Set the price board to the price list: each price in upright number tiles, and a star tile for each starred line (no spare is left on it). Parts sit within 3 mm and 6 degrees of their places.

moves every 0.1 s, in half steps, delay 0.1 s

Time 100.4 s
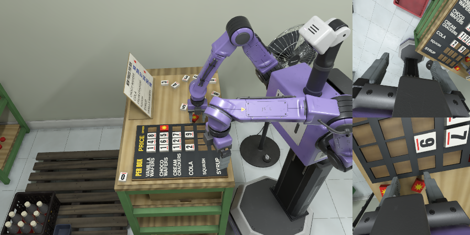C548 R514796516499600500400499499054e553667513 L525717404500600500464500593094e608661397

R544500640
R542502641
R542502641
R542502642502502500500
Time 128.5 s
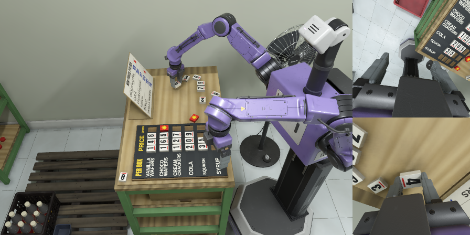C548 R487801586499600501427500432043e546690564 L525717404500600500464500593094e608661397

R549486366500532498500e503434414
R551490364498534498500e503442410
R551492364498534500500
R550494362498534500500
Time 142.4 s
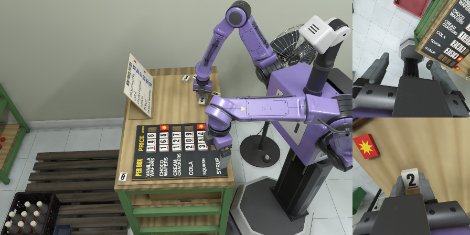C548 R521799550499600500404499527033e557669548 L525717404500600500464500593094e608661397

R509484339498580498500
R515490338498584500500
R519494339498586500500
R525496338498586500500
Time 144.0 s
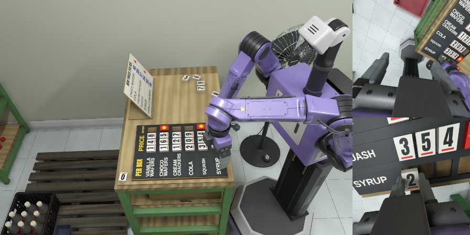C548 R534802478500600500499500600033e565669490 L525717404500600500464500593094e608661397

hold
R502512500
R502522500
R502526500
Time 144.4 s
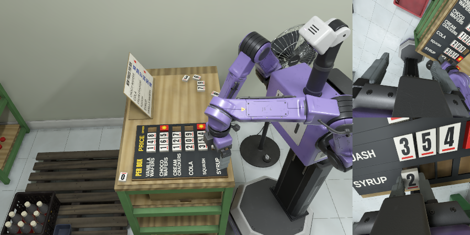C548 R534802478501600500499500600033e565670490 L525717404500600500464500593094e608661397

R500522500
R500516500
R500512500
hold
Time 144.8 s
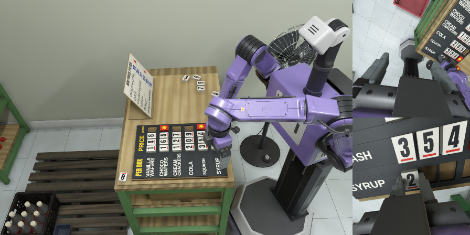C548 R535806478501600500499500600033e562672489 L525717404500600500464500593094e608661397

hold
hold
R500502500500500500500
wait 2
R500502500500500500510
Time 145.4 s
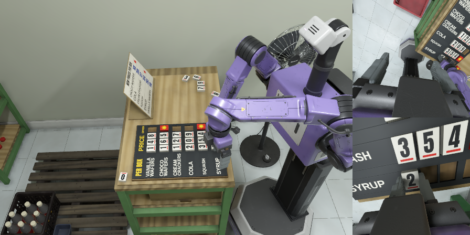C548 R535806478500600500499500600033e561672488 L525717404500600500464500593094e608661397

R500502500500500500509
hold
hold
R500488502
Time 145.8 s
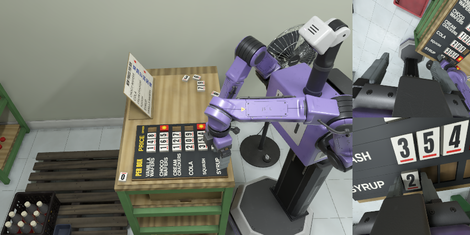C548 R534807478500600500499500600042e561673488 L525717404500600500464500593094e608661397

R499470504500504500500
R491454524500518500500
R477448558500538500500
R468454596500558500500
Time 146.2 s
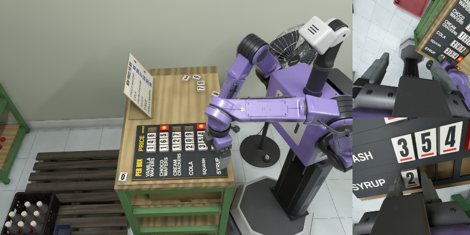C548 R534803479500600500502500600042e564670490 L525717404500600500464500593094e608661397

R466466625500576500500
R471480644500588498511
R478490655500594500500
R487496660500598500500
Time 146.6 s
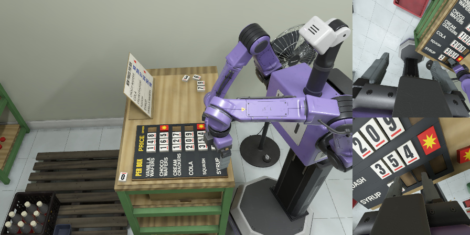C548 R529797496500600500538500593053e564665499 L525717404500600500464500593094e608661397

R495498660502602500500
R503500660502604500500
R511502661502606500500
R520504661502606500500
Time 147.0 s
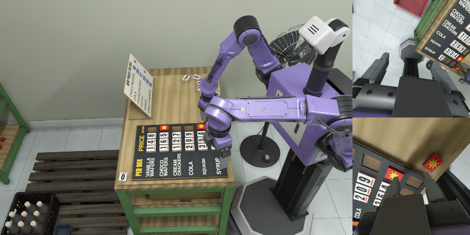C548 R527796521500600499581501559053e559664510 L525717404500600500464500593094e608661397

R526506662502604500500
R534510660504602499500
R543512657504598499500
R551516645504590499500
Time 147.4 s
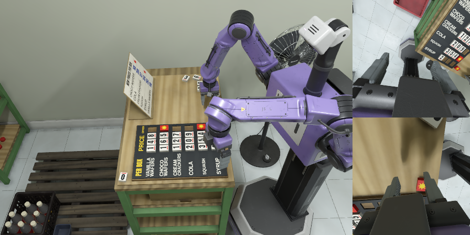C548 R530797547500600498600500504053e555666523 L525717404500600500464500593094e608661397

R556520630502580500500
R553526602502564500500
R542532569502548500500
R528530539504530499500
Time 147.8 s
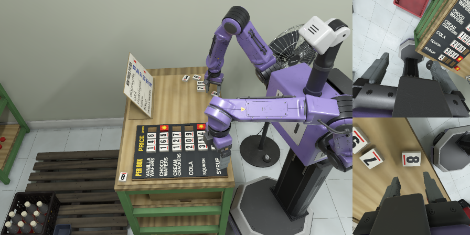C548 R538800568499600499591500459053e552669536 L525717404500600500464500593094e608661397

R514520518
R505510507502506500500
hold
R500500500
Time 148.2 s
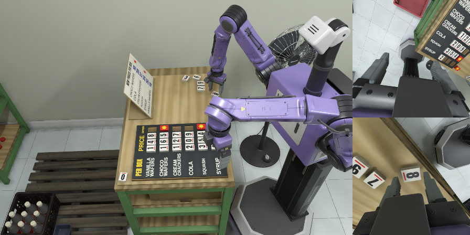C548 R542804573500600500585500447053e551671542 L525717404500600500464500593094e608661397

hold
R500502500
R500514502
R500528502
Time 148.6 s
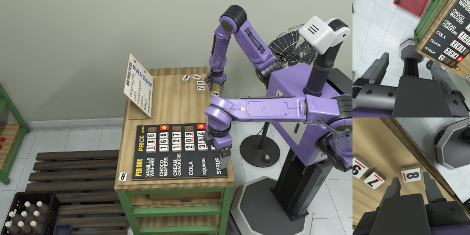C548 R542804573500600500585500447053e551671542 L525717404500600500464500593094e608661397

R500534502
R500532502
R500520502
R500510500
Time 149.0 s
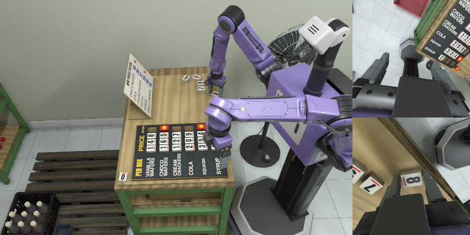C548 R542809574500600500585500447053e550674547 L525717404500600500464500593094e608661397

hold
R500500498502500498460
R500500500500500498460
R500500500500500500460
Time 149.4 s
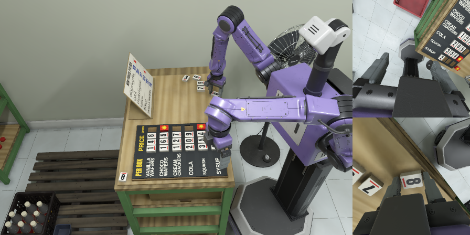C548 R542810573500600500585500447043e549675548 L525717404500600500464500593094e608661397

R500500500500500500490
R500496500500500500490
R500478498500498500490
R495458493500490500500
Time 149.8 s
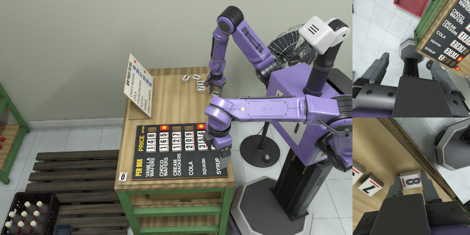C548 R542809574500600500585500447043e549675548 L525717404500600500464500593094e608661397

R480448473500462500500
R466448450500432500500
R457458427500406500500
R454468413500390500500
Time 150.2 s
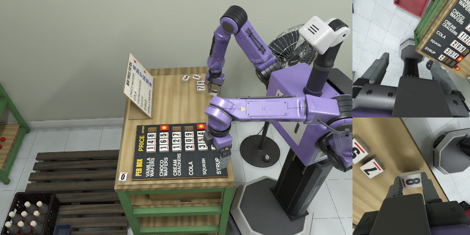C548 R538802569500600500595500468043e551670539 L525717404500600500464500593094e608661397

R459478406500384500500e516478446
R463486403498380500500e515482452
R469490404498380500500e515486462
R473492403498380500500e517488470
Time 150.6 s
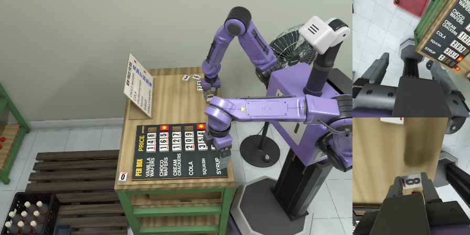C548 R532798554500600501595500532043e554666529 L525717404500600500464500593094e608661397

R477492405500380500500e517488474
R481492404500380500500e514490477
R485494405500380500500e512492477
R487496405498380498500e510494480
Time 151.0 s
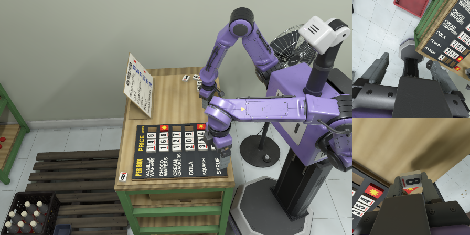C548 R528797538500600501554499584043e556665524 L525717404500600500464500593094e608661397

R492496406498380498500
R494496405498380498500
R497498403498380500500
R501498402498380500500
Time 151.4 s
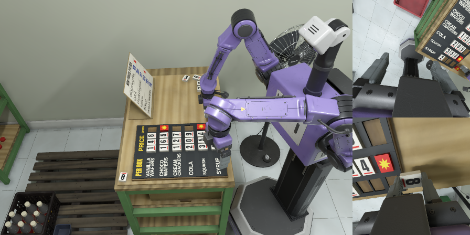C548 R526796523501600501489500599043e558664520 L525717404500600500464500593094e608661397

R507500401498380500500
R511500400498380500500
R516502397498380500500
R522504396498382500500
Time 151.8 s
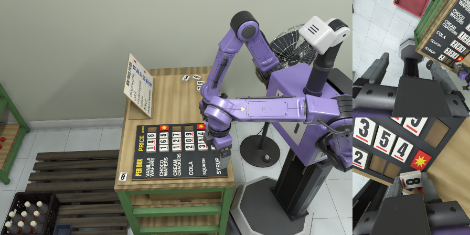C548 R528796507500600500429500570043e558664517 L525717404500600500464500593094e608661397

R530510402500390500500
R534516414500402500500
R530524437500424498500
R521528461498448498500
